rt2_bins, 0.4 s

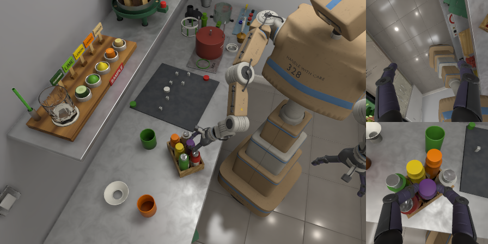R 530 -262 150, 33 -56 -76, -87 -50 0, 31, tips 0 -23 146, 0 25 146. L 455 281 487, 0 0 -100, 0 -100 0, 126, tips 0 75 146, 0 -74 147. Base. Camera 1007 155 1260, -40 -39 -83, -69 73 -1

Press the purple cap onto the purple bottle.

0 127 129 121 128 128 128 223 128 128 128 128 128 128 127 129 128 128 128 128 0 128 128 128 128 128 128 128 128 128
